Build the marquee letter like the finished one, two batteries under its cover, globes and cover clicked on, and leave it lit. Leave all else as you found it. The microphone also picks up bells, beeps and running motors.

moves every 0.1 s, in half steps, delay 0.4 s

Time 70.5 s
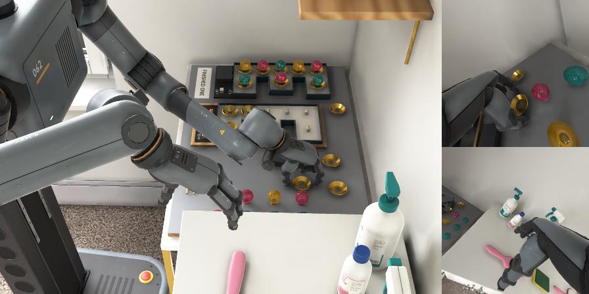C545 R488676386499600499599501486096t517487622i529606623m506607625r482607621e392622336 L545763474504600500401504486035t516489623i527418625m506456575r487460566e445714522

Lt500501500i500501500
Li500501500m500500499
Lt501500500r500500499
Lt501498500i500502500
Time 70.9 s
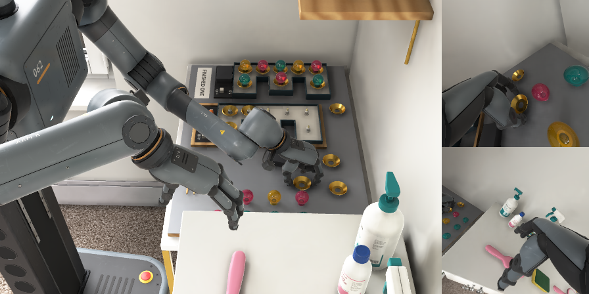C545 R488676386499600499599501486096t517487622i529606623m506607625r482607621e392622336 L545763474504600500401504486027t516484624i526424625m506456575r487460566e444714522

L499498502m500500499
L499496502
L500496500
L500494500
L500490500
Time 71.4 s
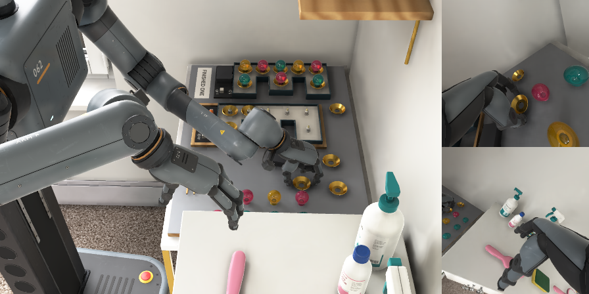C545 R488676386499600499599501486096t517487622i529606623m506607625r482607621e392622336 L545763474504600500401504486027t517485624i526425625m506456574r487460566e444714522

L500486500
L500482500
L499474502e504496509
L498464508e504496515
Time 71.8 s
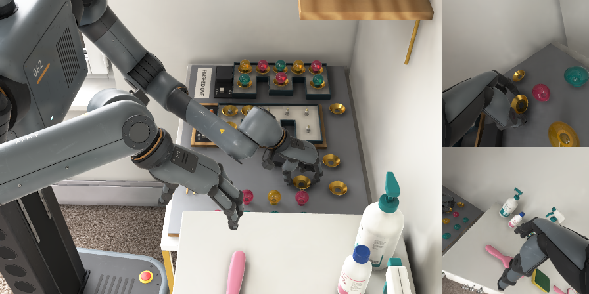C545 R488676386499600499599501486096t517487622i529606623m506607625r482607621e392622336 L545762474504600500401504486027t517484624i526425625m506456573r487460565e444714522

L495460529500508500500
L490462551502516501500
L484474577501524503500
L480488593499528502500
